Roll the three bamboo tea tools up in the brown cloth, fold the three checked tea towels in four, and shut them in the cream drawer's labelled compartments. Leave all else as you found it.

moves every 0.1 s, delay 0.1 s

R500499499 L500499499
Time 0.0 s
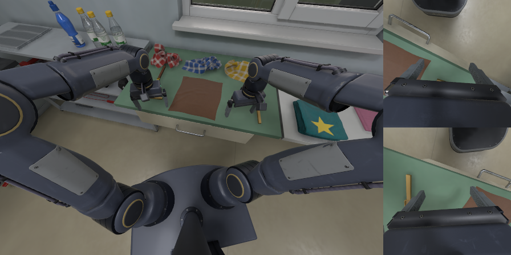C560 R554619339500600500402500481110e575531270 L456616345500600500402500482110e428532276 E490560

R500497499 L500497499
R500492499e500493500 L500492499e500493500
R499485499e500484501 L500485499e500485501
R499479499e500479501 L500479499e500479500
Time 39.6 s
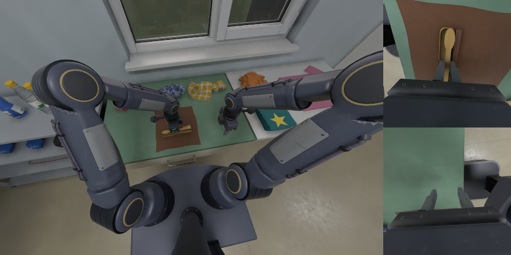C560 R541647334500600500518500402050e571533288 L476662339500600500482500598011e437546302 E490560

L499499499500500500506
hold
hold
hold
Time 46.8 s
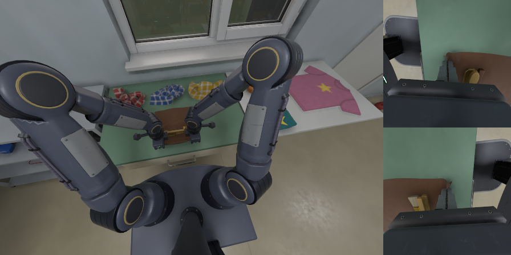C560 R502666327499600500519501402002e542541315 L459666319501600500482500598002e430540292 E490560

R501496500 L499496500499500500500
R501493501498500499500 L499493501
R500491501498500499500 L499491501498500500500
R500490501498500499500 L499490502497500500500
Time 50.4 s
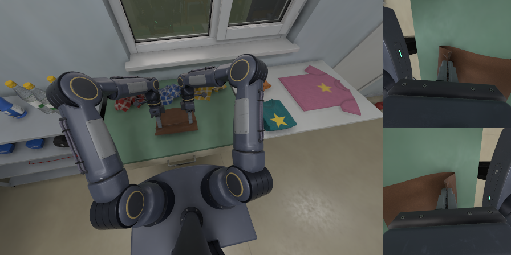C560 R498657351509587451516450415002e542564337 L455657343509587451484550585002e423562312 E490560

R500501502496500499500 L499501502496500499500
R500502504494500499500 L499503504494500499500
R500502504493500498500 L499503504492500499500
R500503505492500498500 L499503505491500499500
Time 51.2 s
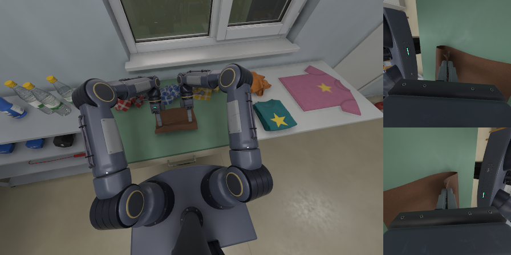C560 R497659355511575435514434426002e538575342 L454659347512575435486566574002e425574320 E490560

R500501502496500499510 L500501501496500500510
R501501500498500499506 L500500500498500500505
R501500499500500500515 L500499499500500500514
hold
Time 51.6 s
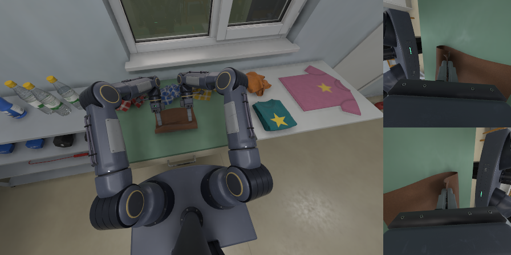C560 R497660356512572432513430429002e536580344 L454660347513572432487570570002e426578323 E490560

R500499499
hold
hold
L500500499
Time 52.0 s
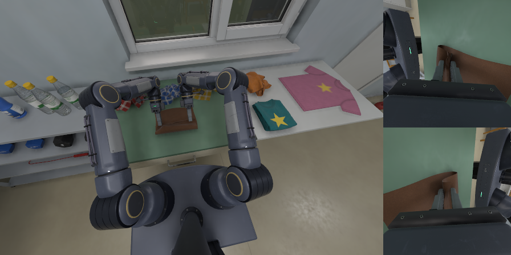C560 R497660356512572432513431429017e536580344 L454660347513572432487569571016e426578323 E490560

R500499499500500500511 L500500499500500500512
hold
hold
hold
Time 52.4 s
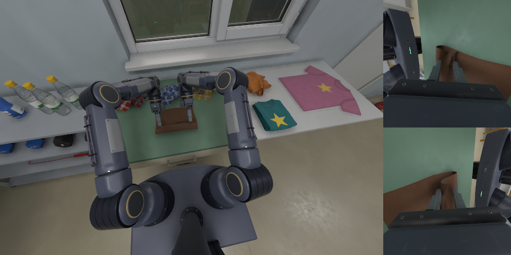C560 R497660356512572432513431429028e536580344 L454660347513572432487569571028e426578323 E490560

hold
R500497502 L500497502
R499495504501500500506 L500494504502500500505
R498493506503500500500 L500492506503500500500
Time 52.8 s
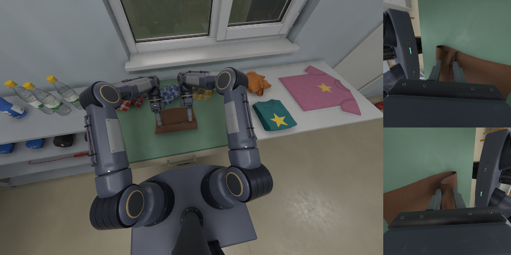C560 R497659356512572432513431429028e536580344 L454659348513572432487569571028e426578323 E490560

R498490507504500500500 L499490508503500501500
R498490508504500501500 L499490509503500501500
R498490507504500501512 L500490508504500501507
R498491505504499501500 L500491505505500500500
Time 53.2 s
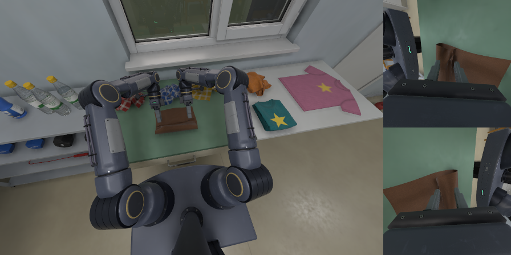C560 R496656360511576436514435425039e535578343 L453656352512575435486566574039e427576322 E490560

R498493503505499501505 L501493503505500501504
R498495500506500501500 L502495500506500501500
R498496497508501502505 L503496498508500501506
R498497494510501503500 L504497495511500501500
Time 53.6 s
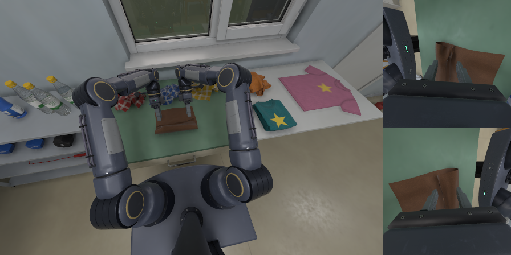C560 R495653361511581442515441420050e536574341 L454653353511581442485559579050e427572320 E490560

R497497492512500503507 L505497493513500501507
R496497490515500503500 L507497492515500502500
R496497488516500504507 L507497491516500502507
R496497487516500505500 L508497490517500501500
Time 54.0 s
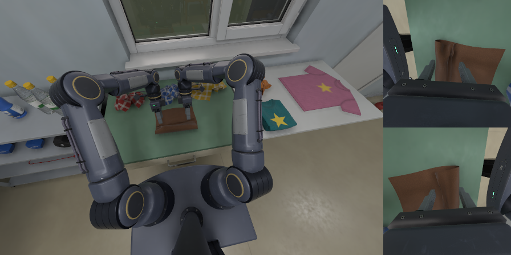C560 R493652358506591459517459411063e540563336 L456652351509591459484542590063e425561313 E490560

R496497488516501505507 L508497489517499501507
R496497488516501504500 L508497489516499502500
R497498488515500504507 L507498490515499501507
R497498489513500504500 L507498491514500501500
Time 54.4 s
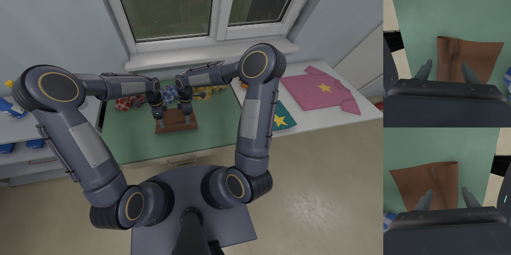C560 R492651353500598482519482403077e545551327 L459651346507598483482518597077e424550302 E490560

R497498490511500503507 L505498492512500501507
R498499492509501502500 L504498494509500501500
R498499495506500502500 L503499495506500501500
R500499498503500501500 L502499497503500500500
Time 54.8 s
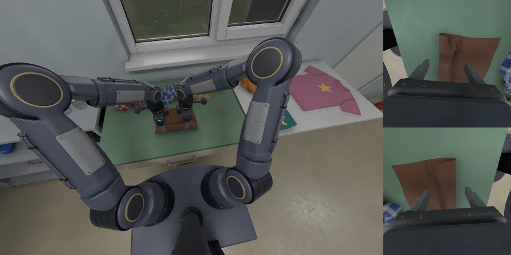C560 R490651349495600497518498402085e546544320 L461651344506600499482502598085e425543294 E490560

hold
hold
hold
hold
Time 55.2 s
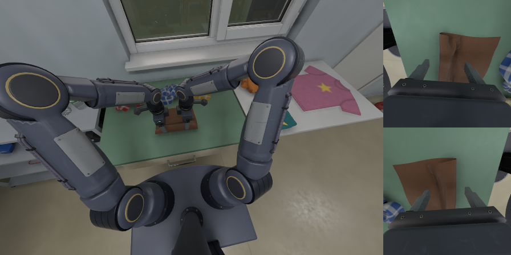C560 R490651349494600499518500402085e547544318 L462651343506600501482500598085e425542293 E490560

hold
hold
hold
R501503499 L500503499
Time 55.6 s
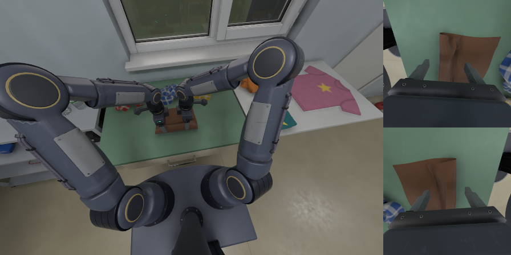C560 R490651349495600499518500402085e546544318 L462651343506600501482500598085e425542293 E490560

R501506499 L500506499
R500509499 L500509500
R500511499 L501511499
R500513499 L501514499
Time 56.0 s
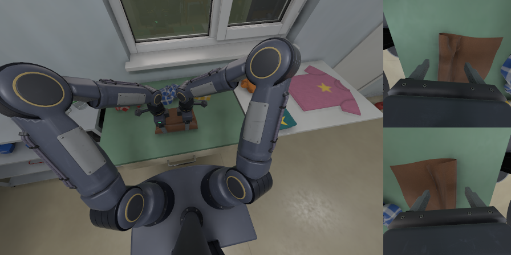C560 R491654349495600498518499402085e546544320 L462654344506600501482500598085e425543294 E490560

R500514499 L501514499
R500514499 L501514499
R501514499501500500500 L501514499
R501513499 L501513499
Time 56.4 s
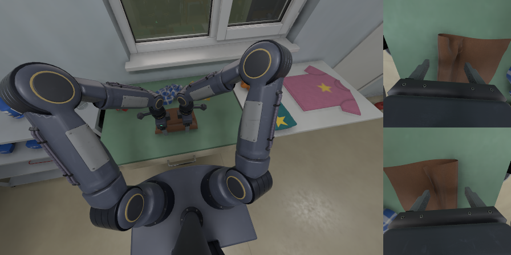C560 R491660349495600499518500402085e543547322 L462660343506600501482501598085e426545298 E490560

R500510499 L500510499
R500507499 L500507499
R500505498 L500505499
R500502499
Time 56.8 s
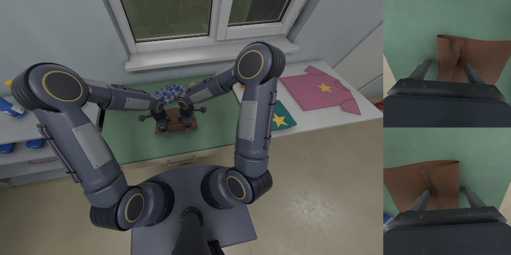C560 R491665349495600499518500402085e541549324 L462665343506600501482501598085e427548301 E490560

hold
R501499500500500500497 L500499499500500501497
hold
R500499499
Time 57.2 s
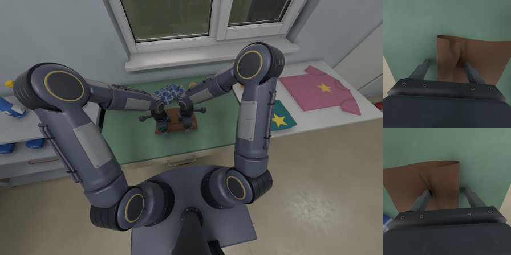C560 R491665349495600499518500402083e541549325 L462665343505600500482500598085e428548301 E490560

R500499499500500500497 L500499500500500500497
hold
hold
R500500499500500500497 L501500499501500500497
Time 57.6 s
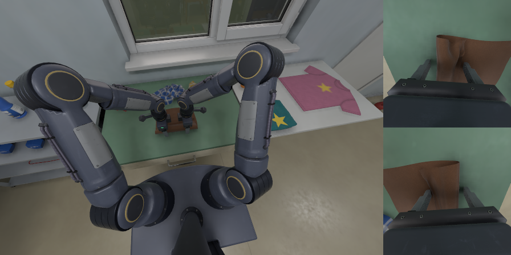C560 R491665349495600499518500402079e541549325 L462665343505600500482501598079e428548302 E490560

hold
R500499499500500500497 L500499499500500500497
hold
R500499499500500500497 L500499499500500500497
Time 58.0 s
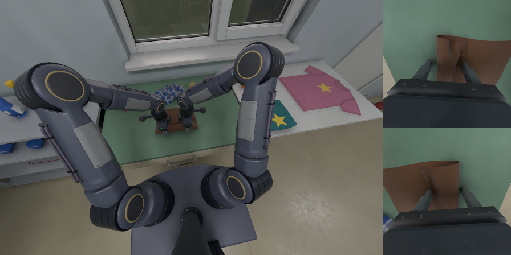C560 R491665349495600499518500402073e541549325 L462665343505600501482500598073e428548301 E490560

hold
R500500499500500500497 L500500499500500500497
hold
R500499500501500500497 L500499500500500500497
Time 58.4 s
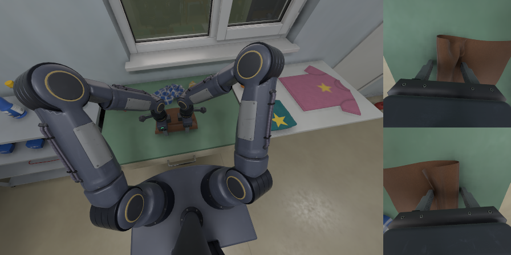C560 R491665348495600499518500402067e541549325 L462665343505600501482500598067e428548301 E490560

hold
R500499499500500500497 L501499499500500500497
hold
R501500499500500500497 L500500499500500500497
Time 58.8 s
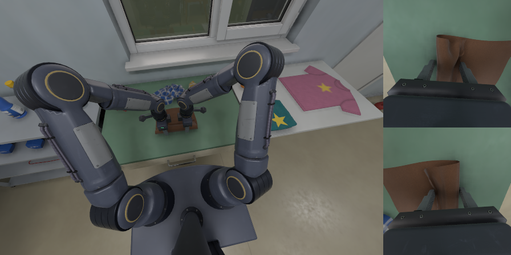C560 R491665349495600499518500402061e541549324 L462665343505600501482500598061e428548301 E490560

hold
R500499499500500500497 L500499499500500500497
hold
R500499500500500500497 L500499499501500500497
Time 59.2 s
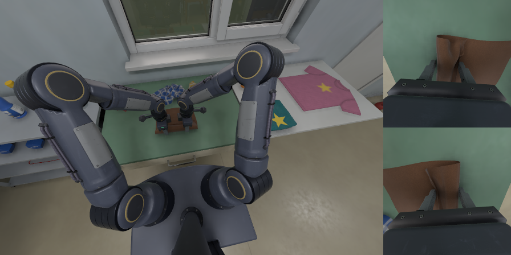C560 R491665348495600499518500402055e541549324 L462665343505600500482501598055e428548302 E490560

hold
R500500499500500500497 L500500499500500500500
hold
hold
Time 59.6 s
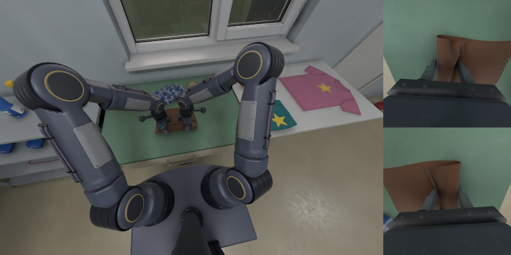C560 R491665349495600499518500402049e541549325 L462665343505600501482500598052e428548301 E490560

R500499499500500500497 L501499500500500500497
hold
R501499499500500500497 L500499499500500500497
hold
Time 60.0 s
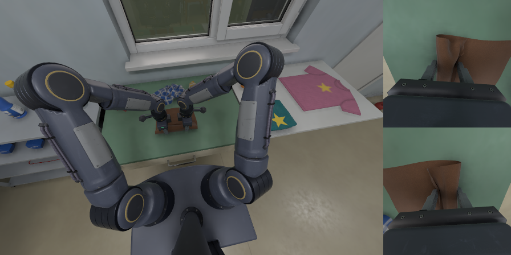C560 R490665349495600499518500402043e541549325 L462665343505600501482500598046e428548302 E490560

R500500499501500500497 L500499499500500500497
hold
R500499500500500500497 L500500499500500500497
hold
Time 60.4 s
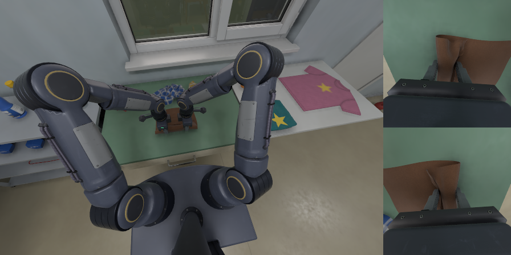C560 R491665348495600499518500402037e541549324 L462665343505600501482500598040e428548301 E490560

L500500499500500500497
hold
R500500499500500500497 L500499500500500500497
hold
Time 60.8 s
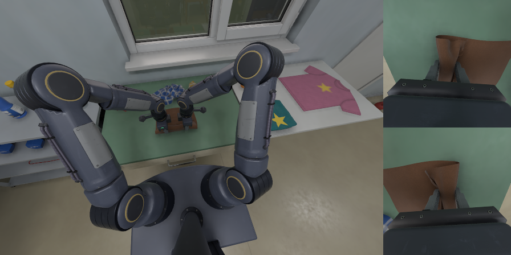C560 R491665349495600499518500402035e541549325 L462665343505600500482501598034e428548302 E490560

R500500499500500500497 L500499499501500500497
hold
R501500499500500500497 L500499499500500500497
hold
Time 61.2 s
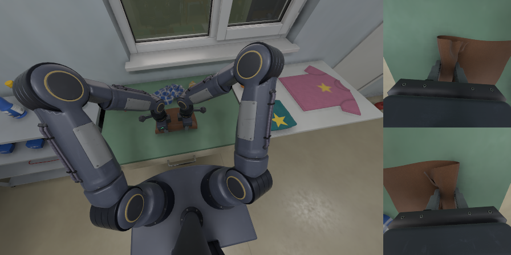C560 R490665349495600499519500402033e541549325 L462665343505600501482500598029e428548301 E490560

R501500499500500500497
L500500499500499500490
L500500499500499500490
hold
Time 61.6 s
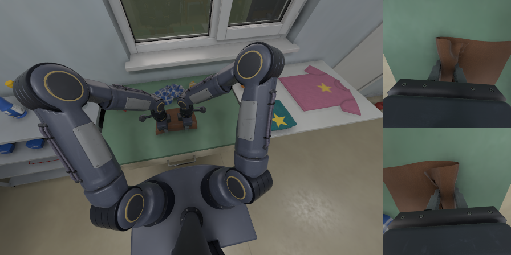C560 R491665349495600499519500402033e541549325 L462665343506600500482501598028e427548301 E490560

hold
hold
R500499499 L500499499500500500500
hold
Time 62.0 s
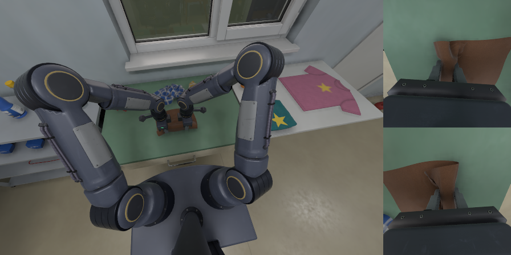C560 R491665349495600499519500402033e541549325 L462665343506600498482503598028e427548302 E490560

hold
hold
hold
R501500500500500500497
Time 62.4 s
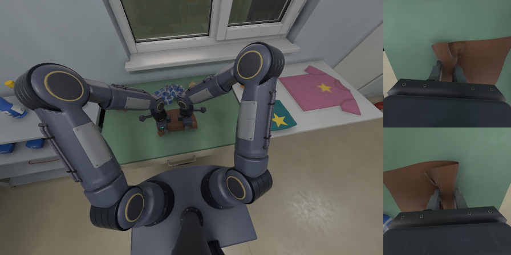C560 R490665349495600499519500402033e541549325 L462665343506600498482503598028e427548302 E490560

hold
hold
hold
hold
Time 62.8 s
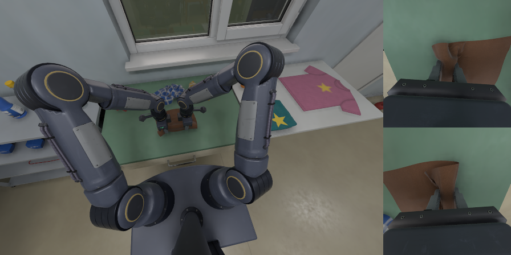C560 R490665349495600499519500402032e541549325 L463665343506600498482503598028e427548302 E490560

hold
hold
hold
hold
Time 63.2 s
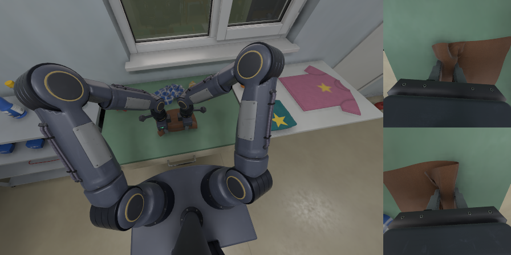C560 R491665349495600499519500402032e541549325 L463665343506600498482503598028e427548302 E490560

hold
hold
hold
hold
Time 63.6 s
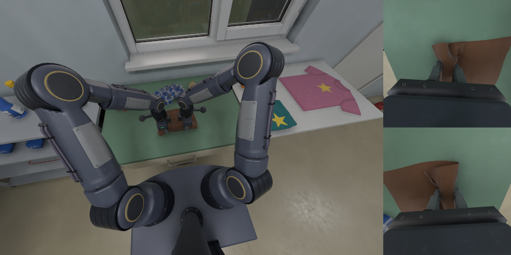C560 R491665349495600499519500402032e541549325 L463665343506600498482503598028e427548302 E490560

hold
hold
hold
hold
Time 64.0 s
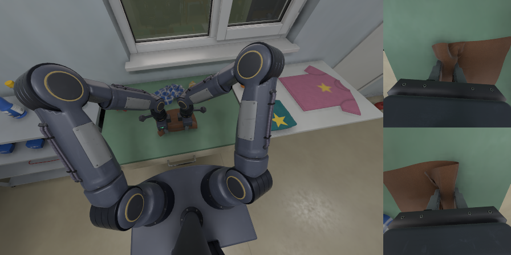C560 R491665349494600499519500402032e541549325 L463665343506600498482503598028e427548302 E490560

hold
hold
hold
hold
